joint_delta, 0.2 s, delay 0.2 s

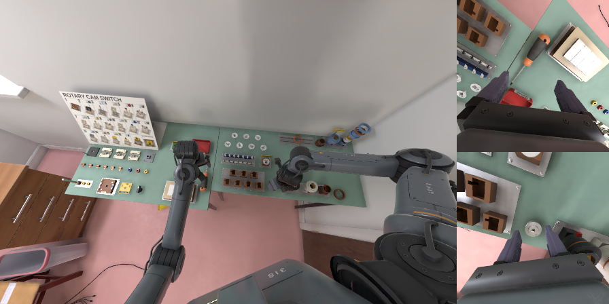R joints 40 65 -80 121 -66 -35 -47, 270 -293 42, 0 0 -100, 6 -100 0, 49. L joints 15 -4 -29 96 11 -111 19, 461 46 126, 0 0 -100, 0 100 0, 94. Torso joints 592. Base. Camera 215 -19 821, 37 -13 -92, -33 -94 0

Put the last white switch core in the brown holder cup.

R493498498486516498483500 B500500500
